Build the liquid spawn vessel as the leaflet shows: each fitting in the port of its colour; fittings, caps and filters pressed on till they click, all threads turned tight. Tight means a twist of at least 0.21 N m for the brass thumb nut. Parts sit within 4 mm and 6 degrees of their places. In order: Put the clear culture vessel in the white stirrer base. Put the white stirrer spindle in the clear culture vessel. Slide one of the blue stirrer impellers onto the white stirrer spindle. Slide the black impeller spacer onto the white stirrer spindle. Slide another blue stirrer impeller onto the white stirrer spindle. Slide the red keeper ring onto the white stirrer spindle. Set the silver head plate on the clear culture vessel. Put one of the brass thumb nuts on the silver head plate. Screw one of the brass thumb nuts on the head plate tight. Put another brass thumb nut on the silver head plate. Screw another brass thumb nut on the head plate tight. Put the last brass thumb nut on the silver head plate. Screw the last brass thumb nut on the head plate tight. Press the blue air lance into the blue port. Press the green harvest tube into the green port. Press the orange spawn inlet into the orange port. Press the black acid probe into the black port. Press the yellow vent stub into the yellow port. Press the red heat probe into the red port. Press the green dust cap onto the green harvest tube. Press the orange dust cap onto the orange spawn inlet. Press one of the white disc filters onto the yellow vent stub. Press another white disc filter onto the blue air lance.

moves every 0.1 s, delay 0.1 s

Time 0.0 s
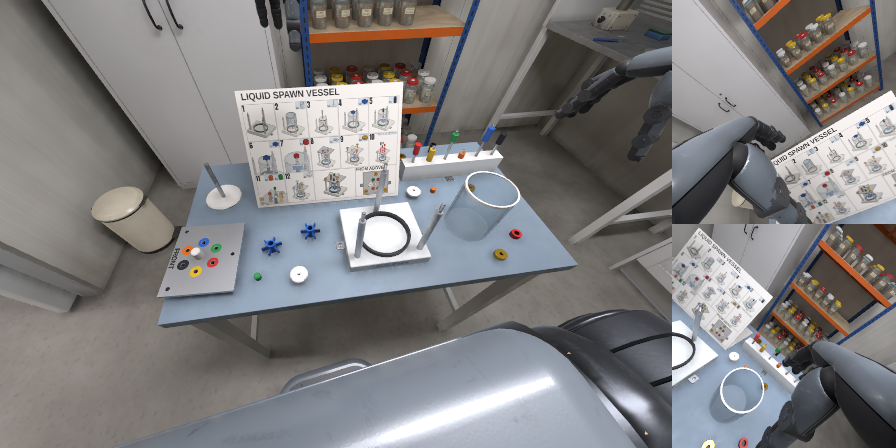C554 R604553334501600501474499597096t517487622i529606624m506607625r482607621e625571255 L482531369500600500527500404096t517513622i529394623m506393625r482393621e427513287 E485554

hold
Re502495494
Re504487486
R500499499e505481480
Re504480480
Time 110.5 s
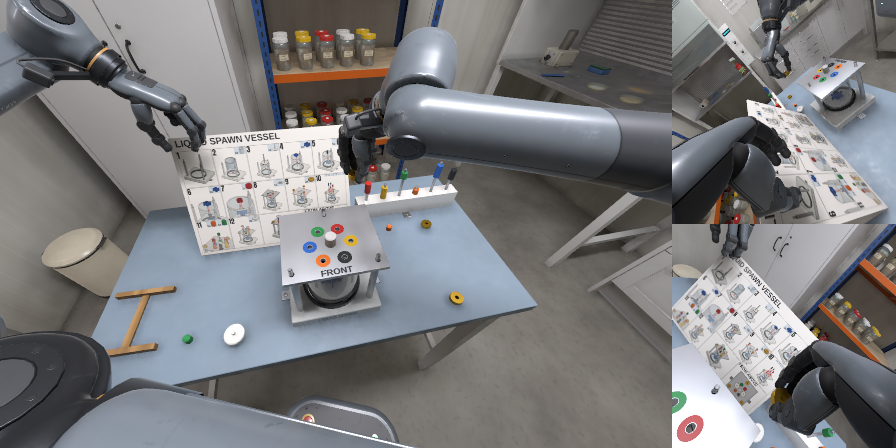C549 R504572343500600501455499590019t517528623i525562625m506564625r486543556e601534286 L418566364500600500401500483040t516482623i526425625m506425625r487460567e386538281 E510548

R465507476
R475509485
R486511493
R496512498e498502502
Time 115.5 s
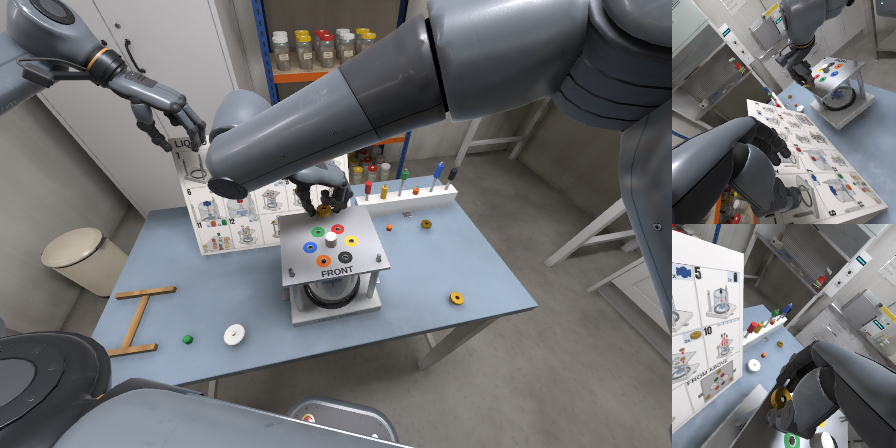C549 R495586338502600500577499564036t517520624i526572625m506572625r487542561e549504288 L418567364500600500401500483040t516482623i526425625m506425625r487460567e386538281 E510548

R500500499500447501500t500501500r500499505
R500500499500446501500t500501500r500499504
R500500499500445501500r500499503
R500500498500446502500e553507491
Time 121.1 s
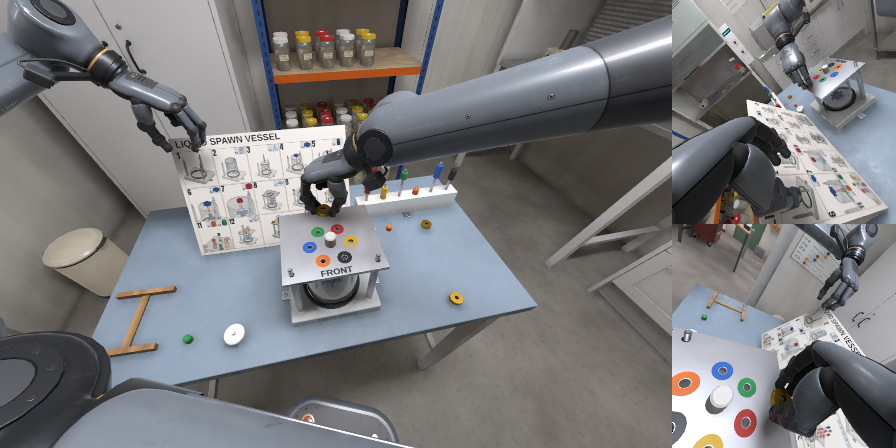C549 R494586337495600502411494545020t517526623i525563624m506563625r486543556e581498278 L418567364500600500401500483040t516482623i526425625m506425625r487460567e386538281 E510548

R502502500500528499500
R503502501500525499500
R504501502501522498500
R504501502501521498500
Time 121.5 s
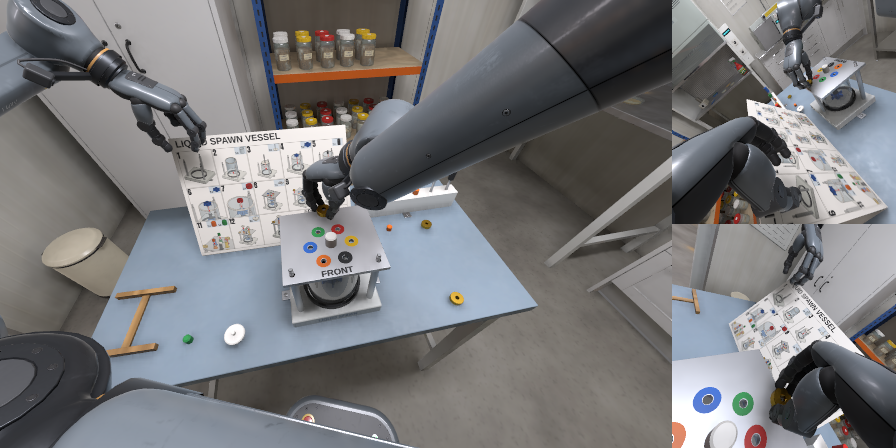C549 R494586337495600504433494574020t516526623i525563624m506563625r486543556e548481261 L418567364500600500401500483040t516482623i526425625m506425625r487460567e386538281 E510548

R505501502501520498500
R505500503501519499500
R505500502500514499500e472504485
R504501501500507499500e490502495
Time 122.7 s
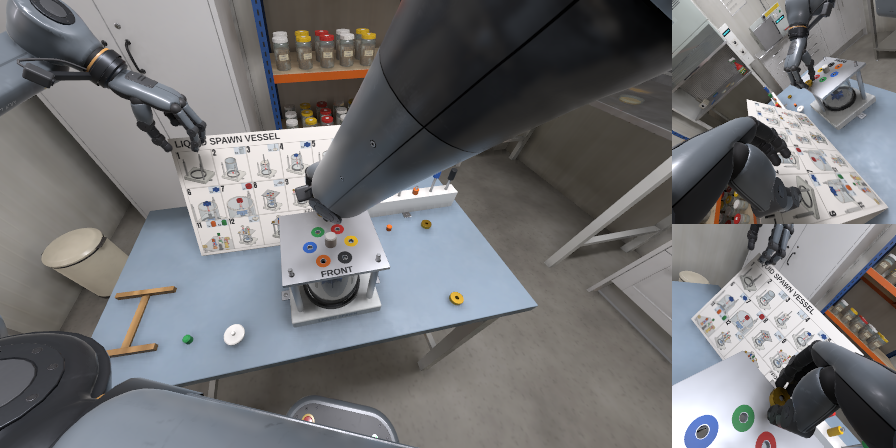C549 R494586337497600505452494588024t518524623i525565625m506564625r486543556e529482251 L418567364500600500401500483040t516482623i526425625m506425625r487460567e386538280 E510548

R500501499500487499500t500498500i500502500m500502500
R500501498499479500500t499495500i501507500m500509500r500499503
R500501498499473500500t499497500m500508499r500499505
R500501499499471501500t499499500i500504500r500500506 L501500500500499500500
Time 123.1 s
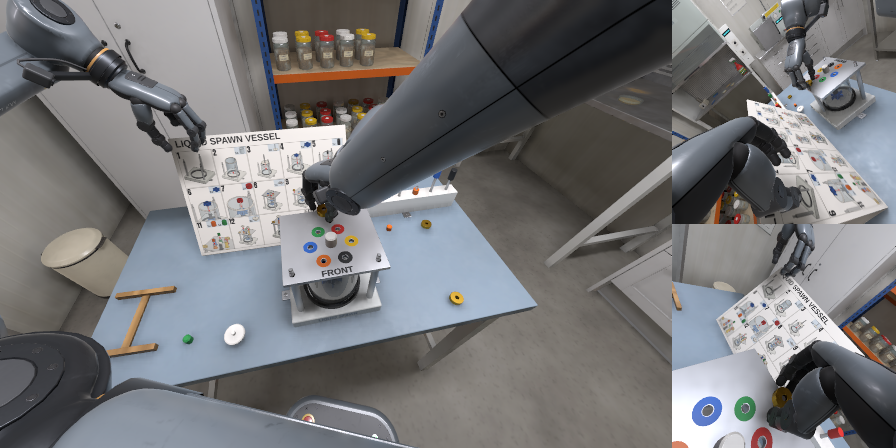C549 R494586336496600503425495566035t517521623i526572625m506573625r487542560e550482262 L418567364500600500401500483040t516482623i526425625m506425625r487460567e386538281 E510548

R500501500499471501500m500501499r500499506e600546549
R501499501500472501500m500499500r500499505
R503498503501473501500r500499504
R502498502500473501500e539557526
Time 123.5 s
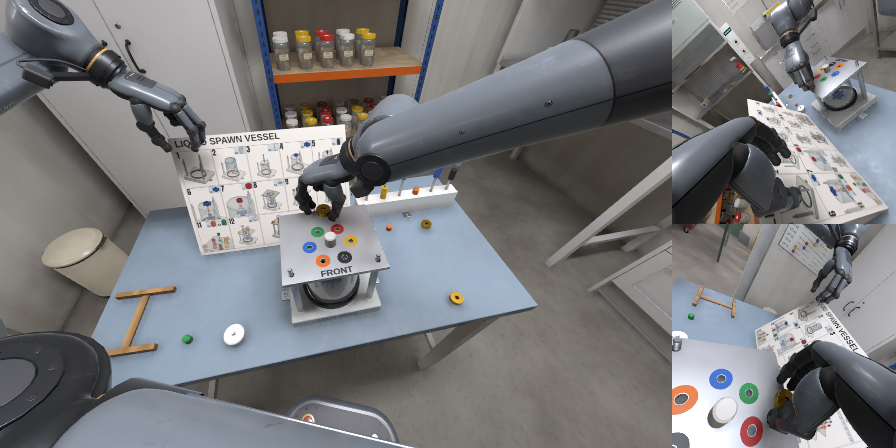C549 R494586337495600502405495530035t517521623i526572625m506573625r487541566e585505281 L418566364500600500402500482040t516482623i526425625m506425625r487460567e385538280 E510548

R500499500499467501500
R499499499499458501500e503555528
R500500500499451501500
R500500501500447501500e468537528
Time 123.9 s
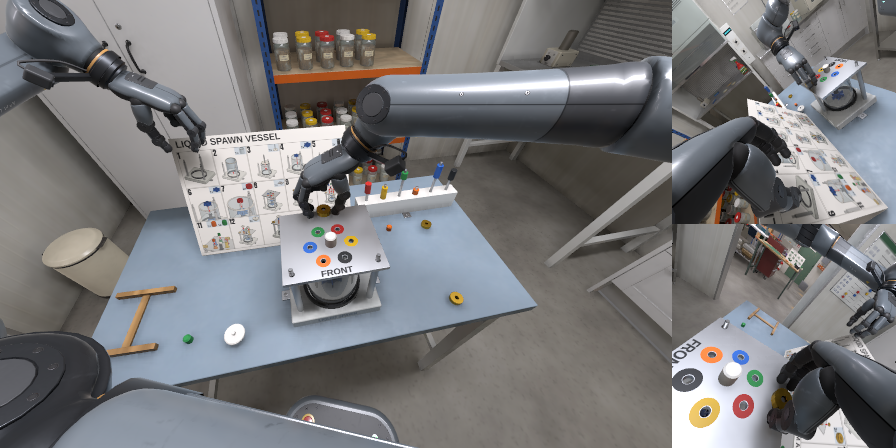C549 R495586337495600499403495476035t517521623i526572625m506572625r487541567e588528292 L418567364500600500402500482040t516482623i526425625m506425625r487460567e386538280 E510548

R499501500500446501500
R498500499499446500500e446520521
R498500500500447500500
R498500500500446500500e437502508
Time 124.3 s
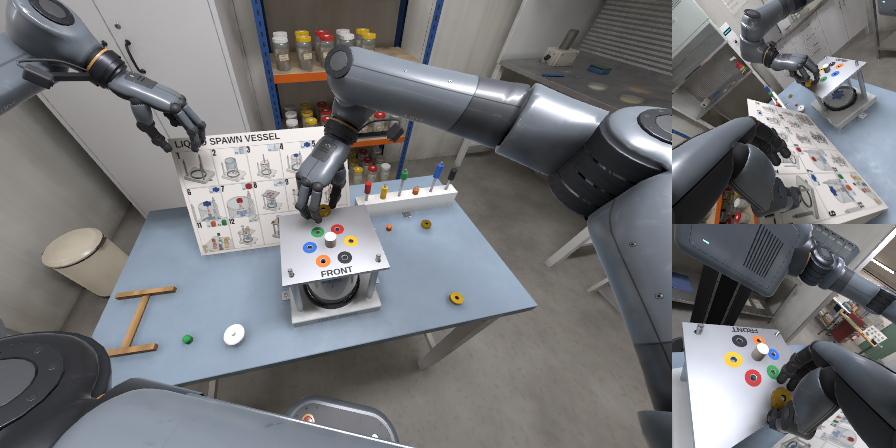C549 R496586337496600495460494409035t517521623i526572625m506572625r487541567e568538301 L418567364500600500402500482040t516482623i526425625m506425625r487460567e386537280 E510548

R499501500500450499500
R499500500501457499500e450490498
R499501499501462499500e450469489
R499499500501471499500e455465484
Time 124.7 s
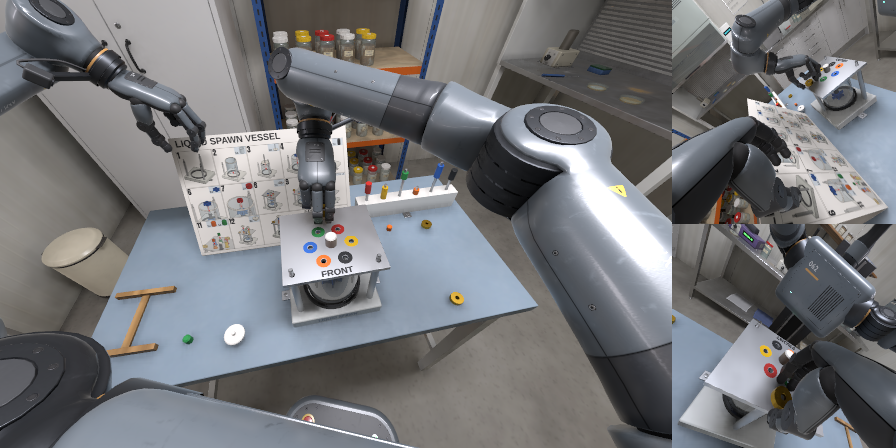C549 R496587337499600493516494401035t517521623i526572625m506572625r487541567e545532300 L418567364500600500402500482040t516482623i526425625m506425625r487460567e386538280 E510548

R500497501501486499500 L500499499
R500499500501496499500
hold
hold
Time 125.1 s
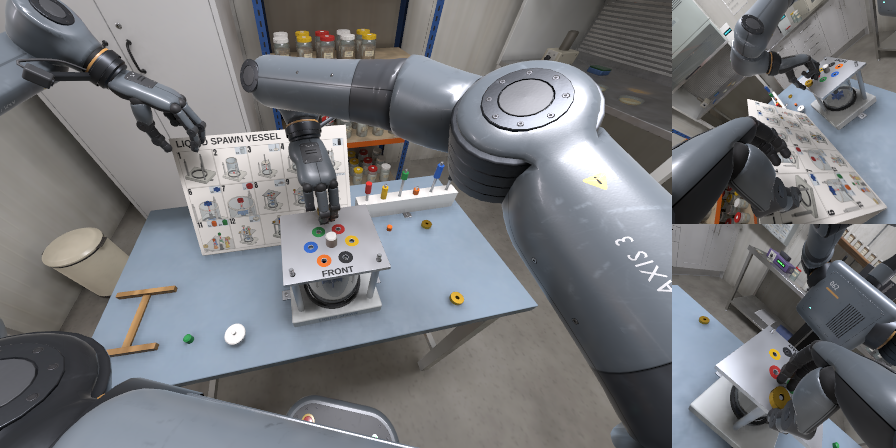C549 R496586337501600494528494404035t517521623i526572625m506572625r487541567e539528297 L418567364500600500402500482040t516482623i526425625m506425625r487460567e386538280 E510548

hold
hold
hold
R500500500
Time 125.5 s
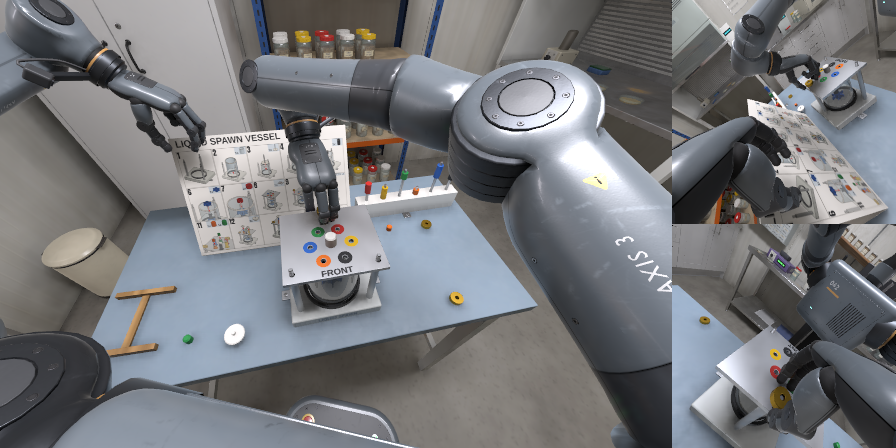C549 R496586338502600495528494404035t517521623i526572625m506572625r487541567e539528298 L418567364500600500402500482040t516482623i526425625m506425625r487460567e386538280 E510548

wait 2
L500500500
Rt500502500i500497500m500498500
Rt500504500i499494500m500495500
Rt500504500i499494500m500495500
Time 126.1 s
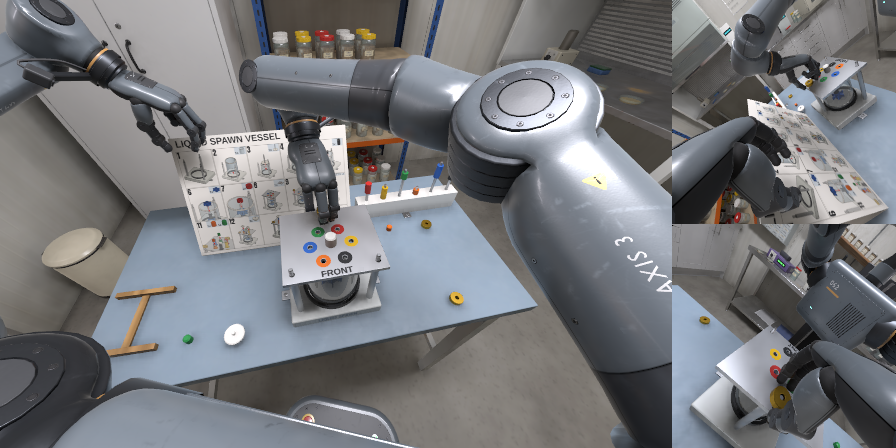C549 R496586338502600495528494404032t517522623i526571625m506571625r487541567e539528298 L418567364500600500402500482040t516482623i526425625m506425625r487460567e386538280 E510548

Rt500504500i499494500m500495500
Rt500499500i499494500m500495500
R500500499500501500500i499494500m500495500
Ri500499499m500495500
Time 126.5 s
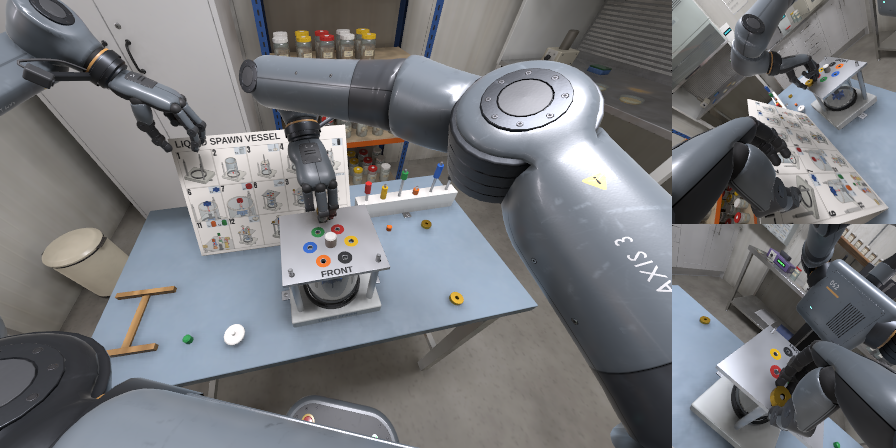C549 R496586337502600495528494404025t517523624i525564625m506565625r487541567e539528298 L418567364500600500402500482040t516482623i526425625m506425625r487460567e386538280 E510548

Rm500495500
Rt500506499i499494498m500498499
Rt501519496i499487497m500493496r500500498
R500500501500501500500t503529491i499483495m500488494r500500497
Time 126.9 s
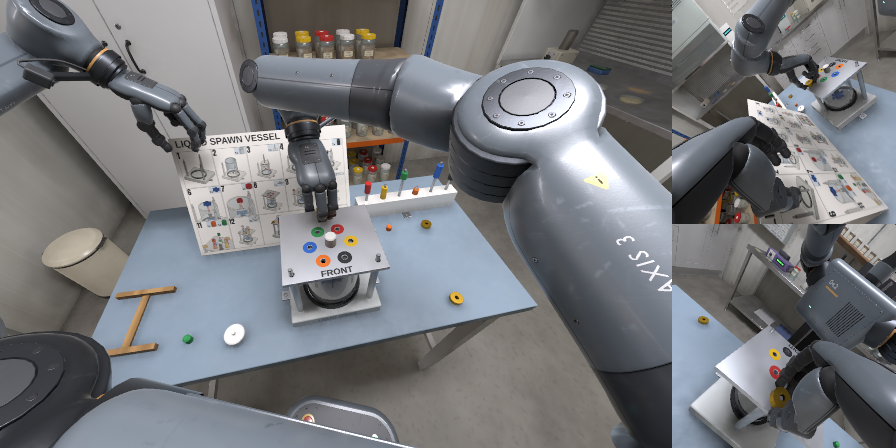C549 R495586337501600495527494404023t517523623i525563625m506562625r487541567e539528298 L418567364500600500402500482040t516482623i526425625m506425625r487460567e386538280 E510548

R500499501500504500500t504533488i498480493m500485493
R500499500500509500500r500500497
R500500499500518500500t504526491i498482493m500487494r500500497e518504505
R500500499500528500500t504523493i499483494m500489495r500500497
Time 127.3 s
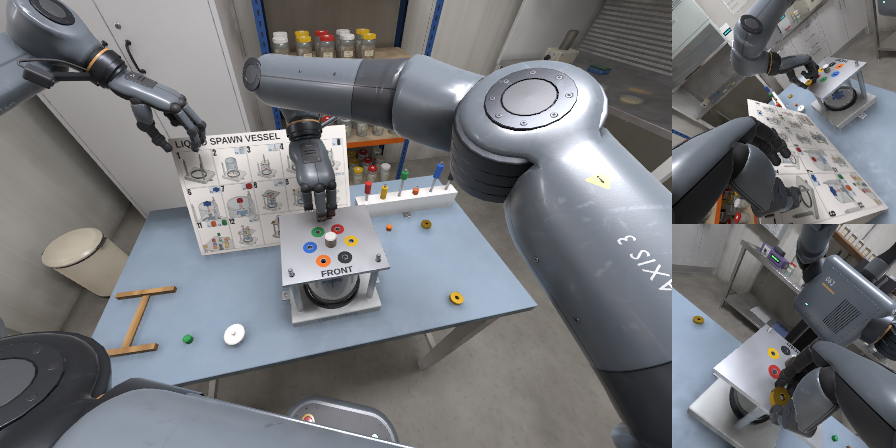C549 R496586337501600495517494402019t516526623i525563625m506561624r487541563e543529299 L418567364500600500402500482040t516482623i526425625m506425625r487460567e386538280 E510548

R500500499500538500500r500500497e542504506
R499500498500545500500i499484495e558513506
R499500498500548500500t504527491i499483494m500488495r500501497e565520502
R499499498500550500500t504526492i499484495m500490496e564518495
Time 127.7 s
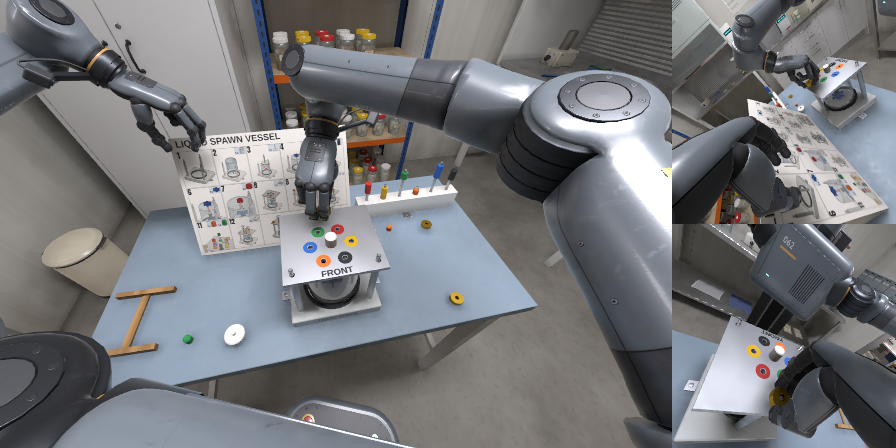C549 R495586337498600496451495413020t516525623i525562625m506560624r487541559e565533300 L418567364500600500402500482040t516482623i526425625m506425625r487460567e386538280 E510548

R499499498499551500500t504529490i499483494m500489495r500501498
R499499497500550500500t505533488i498481493m500487494r500501499
R499500497500549500500t505534487i498480492m500486493r500501499e541473476
R499500496500549500500
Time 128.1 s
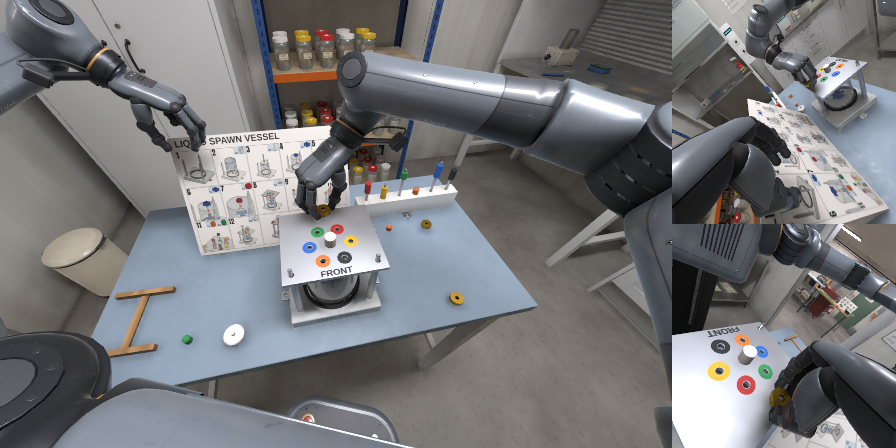C549 R495586337496600498407495463019t516525623i525561625m506560624r487542557e587529293 L418567364500600500402500482040t516482623i526425625m506425625r487460567e386537280 E510548

R499500496500547500500e513449471
R498500496500543500500e493437470
R498501496500538499500e473433469
R498501496500533499500e452432467
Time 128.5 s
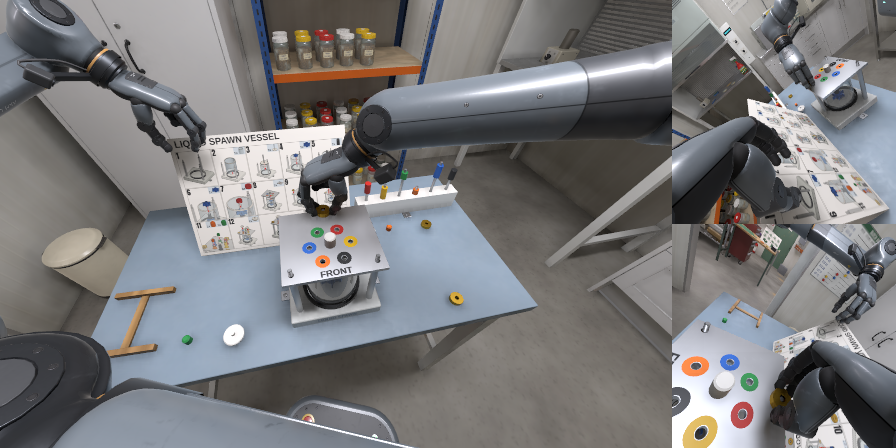C549 R494586337494600502407494535019t513524623i525560625m506561624r486543556e585505281 L418567364500600500402500482040t516482623i526425625m506425625r487460567e385538280 E510548

R498501496500529499500t510534487i499482493
R500500496500528499500
R501499497501525498500t508534488
R500499497501521498500
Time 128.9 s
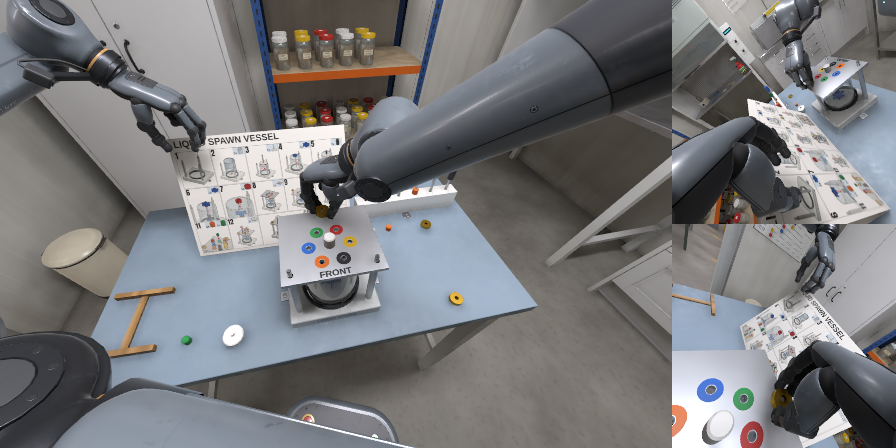C549 R493586336494600503428494569019t513525623i525561625m506561624r486543556e553482263 L418567364500600500402500482040t516482623i526425625m506425625r487460567e386538280 E510548

R500499497501519498500
R501499498501519498500
R501498499502518498500
R500498498501512498500e473503484
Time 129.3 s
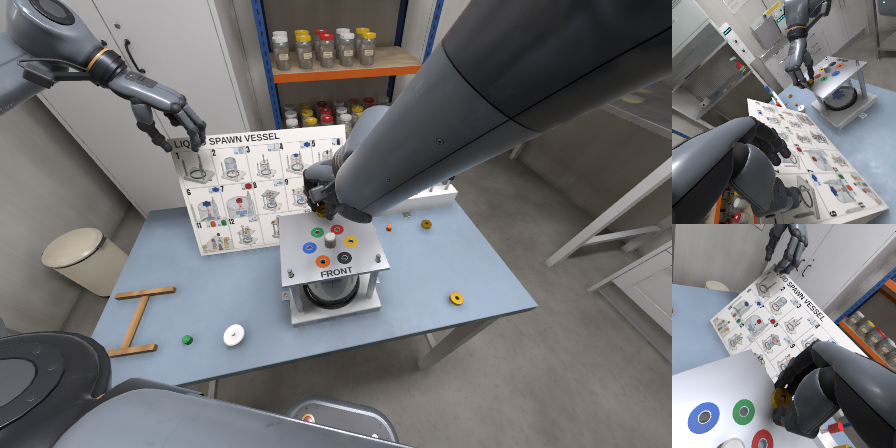C549 R493586336495600504447494585019t512526623i525561625m506562625r486543556e530481251 L418567364500600500402500482040t516482623i526425625m506425625r487460567e385538280 E510548

hold
R500499498500501499500
hold
Rt509532488i498480492m500483492
